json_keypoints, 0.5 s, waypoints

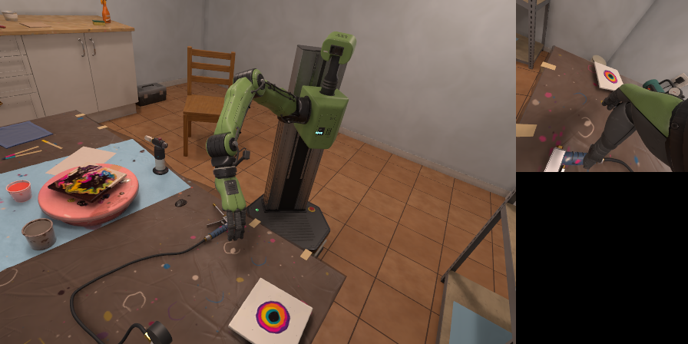R 615 -456 844, -3 -4 -100, 95 30 -4, 96, tips 15 -11 123, 21 103 125, 4 103 127, -13 103 123. Camera 1203 -559 1431, -80 21 -56, 16 98 14
{"arm": {"points": [617.7, -450.7, 964.2, 559.2, -473.1, 846.5, 670.0, -438.7, 842.2], "thumb": [15.2, -10.8, 123.5], "index": [21.0, 103.3, 125.0], "middle": [3.5, 102.7, 126.6], "ring": [-12.7, 102.7, 122.9]}}

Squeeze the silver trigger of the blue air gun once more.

{"arm": {"points": [600.7, -458.2, 961.9, 551.1, -484.8, 844.0, 646.1, -444.7, 840.1], "thumb": [15.0, -1.7, 124.6], "index": [21.0, 100.1, 125.4], "middle": [3.5, 95.2, 125.6], "ring": [-12.5, 95.4, 121.9]}}
